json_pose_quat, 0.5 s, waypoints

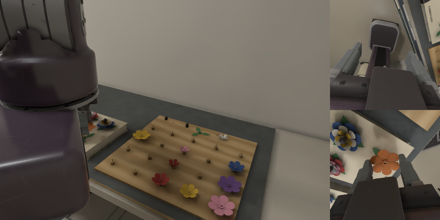R 379 -236 99, -1 -1 -100, -98 20 1, 57. L 350 29 276, 0 0 -100, 0 -100 0, 94. Base. Camera -285 -218 469, 82 -36 -44, -39 -92 4
{"right": {"position": [0.379, -0.236, 0.099], "rotation": [0.007, 0.631, -0.776, -0.002], "gripper": 0.057}, "left": {"position": [0.350, 0.029, 0.276], "rotation": [0.001, -1.000, 0.000, 0.000], "gripper": 0.094}, "base": [0.000, 0.000, 0.000]}

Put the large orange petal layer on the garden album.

{"right": {"position": [0.386, -0.227, 0.096], "rotation": [0.003, 0.638, -0.770, -0.001], "gripper": 0.056}, "left": {"rotation": [0.000, -1.000, 0.000, 0.000]}}
